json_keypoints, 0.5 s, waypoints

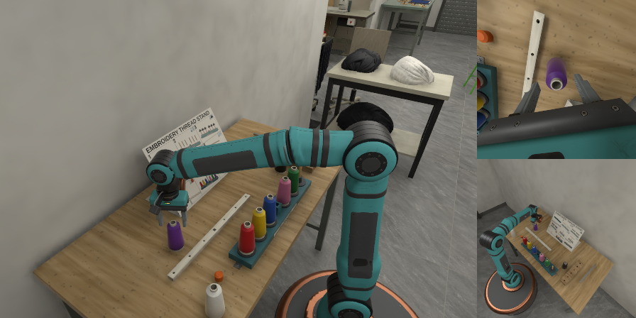R 647 169 121, 0 0 -100, 91 41 0, 67. Base. Camera 127 733 883, 37 -74 -57, -89 -45 1
{"arm": {"points": [646.6, 169.3, 241.2, 606.9, 151.3, 121.1, 686.5, 187.1, 121.2]}, "base": [0.0, 0.0, 0.000]}

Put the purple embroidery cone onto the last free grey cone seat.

{"arm": {"points": [647.1, 169.4, 201.5, 607.4, 151.4, 81.5, 686.9, 187.3, 81.6]}, "base": [0.1, -0.1, 0.000]}
